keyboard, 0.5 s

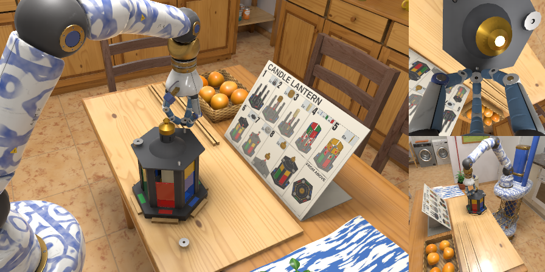R -38 532 758, 0 100 0, -65 0 76, 19, tips 0 -19 146, 15 9 146, -15 9 146. Base. Camera 763, 2 61 79, 100 -3 0

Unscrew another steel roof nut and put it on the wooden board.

> d49 r26 s57 e16 j1 x15 index -1 0 0 middle 0 -1 -1
